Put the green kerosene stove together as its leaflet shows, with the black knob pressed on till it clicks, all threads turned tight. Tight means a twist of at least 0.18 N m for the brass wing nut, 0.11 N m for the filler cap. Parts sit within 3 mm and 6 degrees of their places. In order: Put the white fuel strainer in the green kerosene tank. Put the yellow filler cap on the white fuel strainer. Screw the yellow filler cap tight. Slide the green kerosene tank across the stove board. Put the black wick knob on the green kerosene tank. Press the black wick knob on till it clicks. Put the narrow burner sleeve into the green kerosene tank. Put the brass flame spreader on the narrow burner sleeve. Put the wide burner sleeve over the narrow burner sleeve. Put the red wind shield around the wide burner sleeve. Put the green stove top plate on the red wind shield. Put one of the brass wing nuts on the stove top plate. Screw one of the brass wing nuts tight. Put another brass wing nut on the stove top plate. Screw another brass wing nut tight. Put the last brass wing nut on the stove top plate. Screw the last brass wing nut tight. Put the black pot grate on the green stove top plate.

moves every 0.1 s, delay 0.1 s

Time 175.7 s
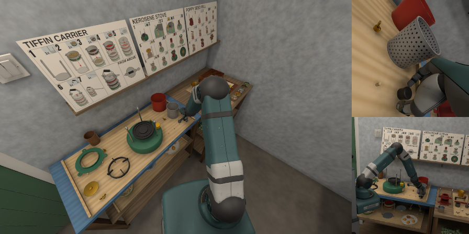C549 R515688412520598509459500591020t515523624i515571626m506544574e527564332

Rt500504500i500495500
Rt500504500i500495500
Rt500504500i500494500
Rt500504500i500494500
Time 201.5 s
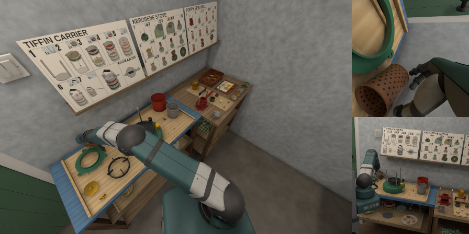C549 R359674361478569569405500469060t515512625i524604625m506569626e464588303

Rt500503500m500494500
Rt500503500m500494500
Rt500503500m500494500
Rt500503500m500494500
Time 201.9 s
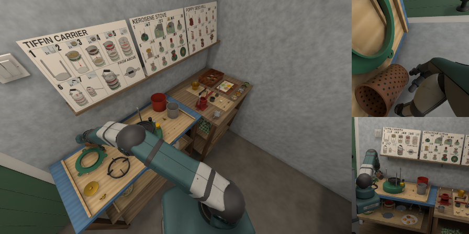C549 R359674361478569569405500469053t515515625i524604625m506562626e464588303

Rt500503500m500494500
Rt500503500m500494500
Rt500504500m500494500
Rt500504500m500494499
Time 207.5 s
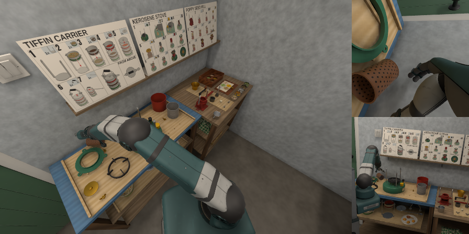C549 R367666363479568570404500472082t516499625i524595625m507596625e469578303

hold
hold
hold
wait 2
R501500501500500500500
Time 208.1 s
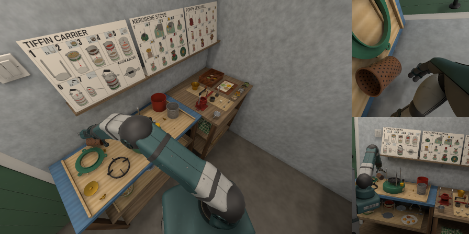C549 R368666364480568570404500472082t516499625i524595625m507596625e470577303

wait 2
R500500500
hold
R500500500499501500500t500499500i500499500m500499500
R500498498493504501500t499500500
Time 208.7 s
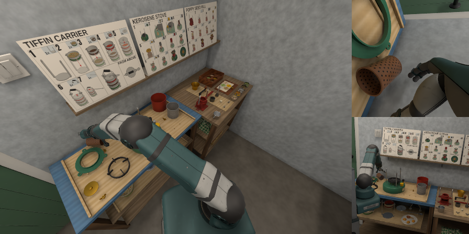C549 R368666364480569570404500473082t515498625i524595625m507595625e470577303

R500497496487508502500
R501495495482512502500t500501500
R502495495479516502500
R502495496477518502500
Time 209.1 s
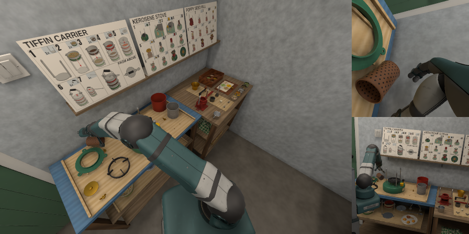C549 R369665361489583554401493490081t515499625i524594625m507595625e471577303

R502495495477519502500
R502495495478519502500
R502496495479520502500
R503497495479520502500
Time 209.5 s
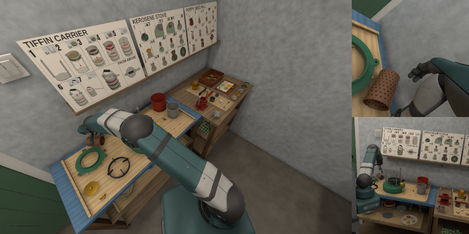C549 R370664358497597526403492521080t515499625i524594625m507595625e471577304

R503497496480521502500
R502498497481522504500
R501500499482524507500
R500502501484525513500
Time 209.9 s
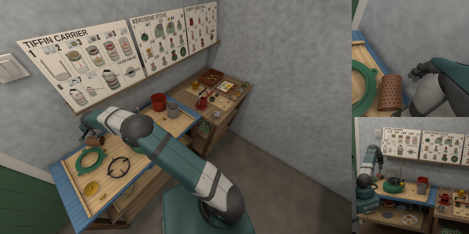C549 R371663356496600499415497553080t515499625i524594625m507595625e471578305

R499504503486526517500
R499506504486525519500
R498506505485525520500
R498507504484524521500
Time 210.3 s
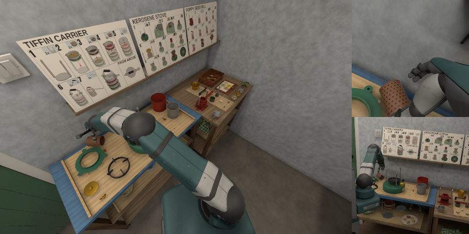C549 R369665357466593484442493581080t515499625i524594625m507595625e472576305

R499508503484523522500
R499508503484521522500
R498508503483520522500
R498509502482519521500
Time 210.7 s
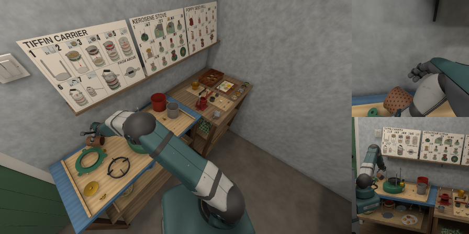C549 R367668358434572480472501596080t515499625i524594625m507595625e472577306

R498509502483517520500
R498507502487512517500
R499505501491508512500
R500502500495504506500
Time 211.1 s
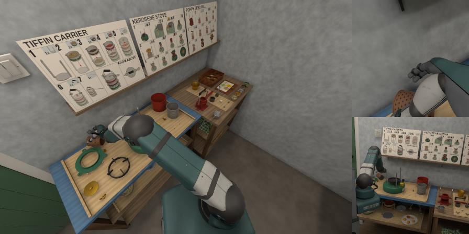C549 R365670359415550482488516598080t515499625i524594625m507595625e470581307

hold
hold
R500500501500500500500
R500501501
R501507500
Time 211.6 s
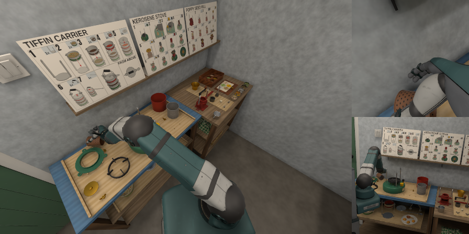C549 R365670359414548482489517598080t515499625i524594625m507595625e470582307

R501513500
R500517500
R500518500
R501518500
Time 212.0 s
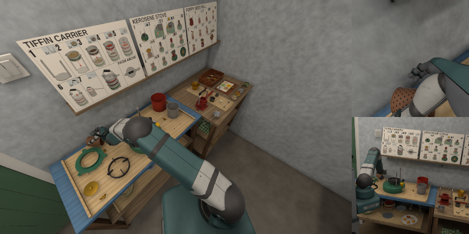C549 R365675359414548482489517598080t515499625i524594625m507595625e468586308

R501517501
R501516501
R501514501
R501508500
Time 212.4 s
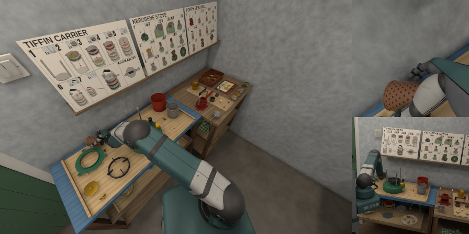C549 R366683359414548482489517598080t515499625i524594625m507595625e467591309

hold
hold
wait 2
Rt500504500i500494500m500495500
R500500500
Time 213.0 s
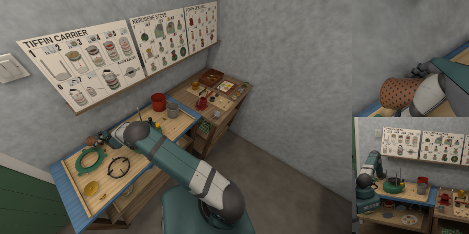C549 R366684359414548482489517598080t515499625i524594625m507595625e467591309

Ri500494500m500495500
Rt500503499i500494500m500495500
Rt500503499i500494500m500495500
Rt500504500i500494500m500495500
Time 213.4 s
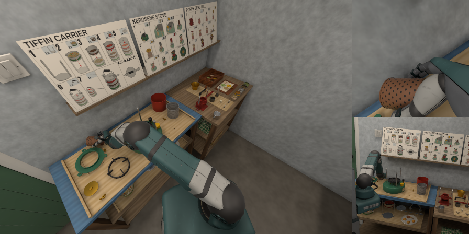C549 R366684359414548482489517598068t515504624i524586625m507588625e467591309

Rt500506500i500495500m500495500
Rt500501500i500499500m500495500
Rm500495500
Rt500503500i500499500m500499500
Rt500509500i500497500m500499500
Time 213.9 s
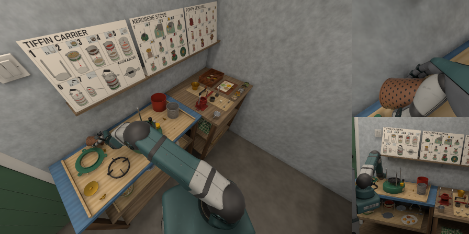C549 R366684359414548482489517598063t515505624i524583625m507582625e467591309

Ri500496500
Rm500498499
Rm500497499
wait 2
R509499504505498496500
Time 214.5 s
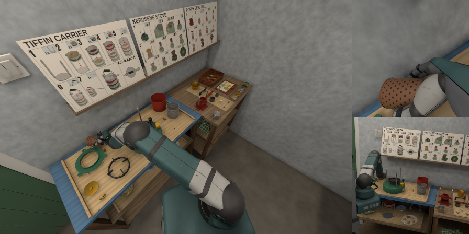C549 R366684359414548482489517598061t515507624i524583625m507583625e467591309

R517498508510495491500
R517497508512492486500
R512497506512490483500
R507497504510489482500
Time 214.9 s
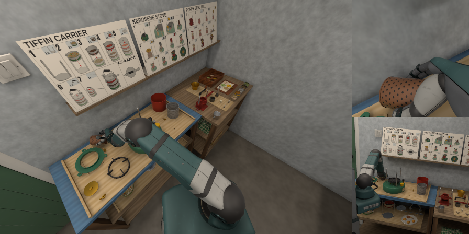C549 R371684361424563483482506598061t515507624i524583625m507583625e469586310

R505497503509488481500
R504498503508487481500
R503498503508486482500
R503498502509485483500
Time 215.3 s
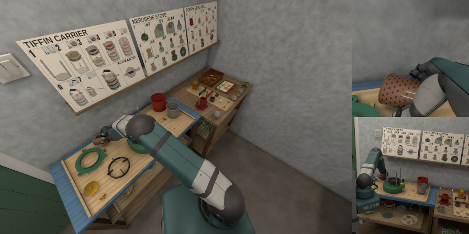C549 R374683363447583481466500594061t516506624i524583625m507583625e471584311

R502498502509484484500
R502499502509484485500
R502499502509483485500
R502499501509482486500
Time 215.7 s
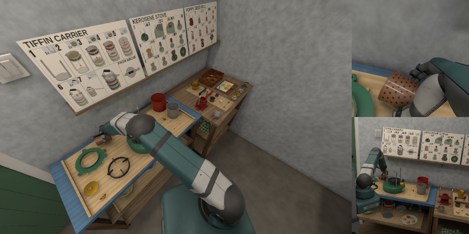C549 R376683364472594483444498583062t516506624i524583625m507583625e470585311

R501500501510481487500
R501500500511481489500
R501500500511481490500
R501499499512480491500
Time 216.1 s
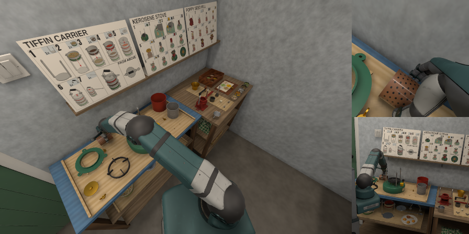C549 R378683364492600493424499565062t516506624i524583625m507583625e470587311

R500500499513480492500
R501500498513480493500
R501500498513480493500
R501500498514480495500
